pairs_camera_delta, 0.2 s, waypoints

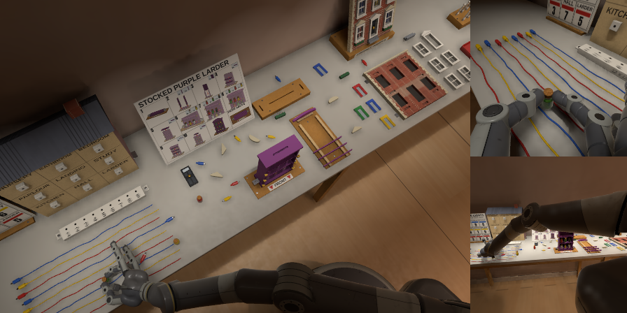R -431 422 1178, -86 -1 50, 20 -92 33, 11, tips 0 -19 176, 30 116 164, 0 15 178, -30 113 166. Base. Camera 1300, 0 -39 -92

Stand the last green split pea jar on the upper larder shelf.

position x=+1 y=-8 z=-18 rotation rx=+0.0 ry=+0.1 rz=+0.0 grip=-11 thumb thumb_x=+0 thumb_y=+3 thumb_z=-1 index index_x=+0 index_y=-3 index_z=+2 middle middle_x=+0 middle_y=-4 middle_z=-2 ring ring_x=+0 ring_y=-3 ring_z=+2 | base forward=+0 left=+0 turn_left=+0.0
